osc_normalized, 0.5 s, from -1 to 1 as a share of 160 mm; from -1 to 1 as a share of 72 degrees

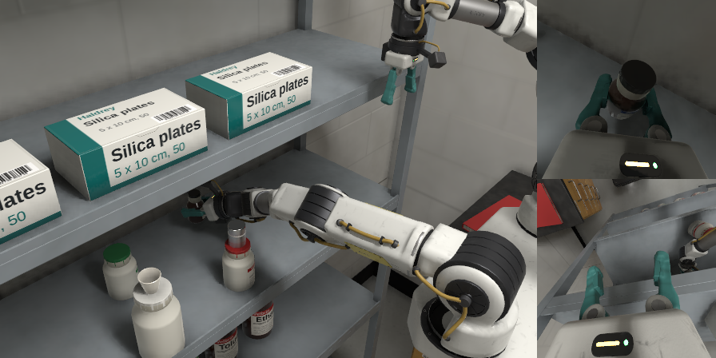R 402 -111 1464, 0 0 -100, 0 100 0, 72. L 768 176 1125, 88 30 -37, 33 -95 0, 40. Camera -98 764 1889, 59 -59 -55, -70 -71 0

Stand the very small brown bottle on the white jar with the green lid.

[-0.001, -0.002, 0.000, 0.000, 0.000, 0.000, -1.00, 0.146, 0.496, 0.374, 0.002, 0.004, -0.076, 0.11]
